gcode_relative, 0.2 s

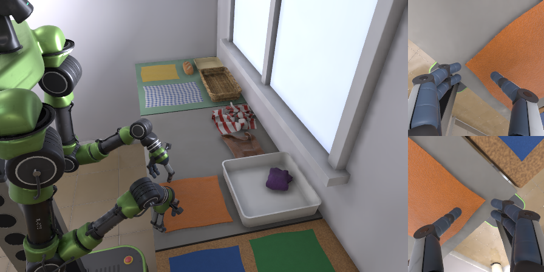R 370 -116 57, 4 4 -100, -73 -68 -5, 53, tips 0 -35 145, 12 35 146, -12 34 146. L 381 114 58, 4 -4 -100, 68 -73 5, 53, tips 0 35 145, 12 -35 147, -12 -35 146. Base. Camera 338 -842 975, 19 78 -60, 97 -24 -1

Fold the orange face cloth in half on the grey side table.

T1 G91 G1 X-0.8 Y0.3 Z-15.7 A0.0 B0.0 C0.0 S52.7
T2 G91 G1 X-0.1 Y-0.8 Z-15.9 A0.0 B0.0 C0.0 S52.9
